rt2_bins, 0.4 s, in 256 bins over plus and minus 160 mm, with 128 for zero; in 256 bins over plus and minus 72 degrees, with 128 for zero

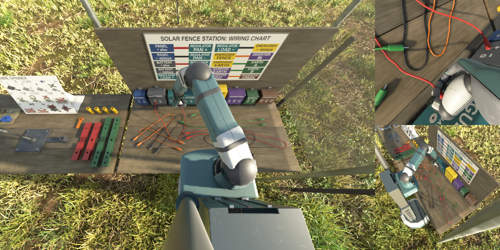R 581 217 65, 27 -51 -82, 0 85 -53, 0, tips 20 39 105, 19 53 107, 7 44 70. Base. Head 0 64. Camera -2 174 899, 44 0 -90, 0 -100 0

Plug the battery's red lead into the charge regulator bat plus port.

0 126 127 128 128 128 128 253 127 125 131 127 132 131 128 128 126 128 128 128 128 128
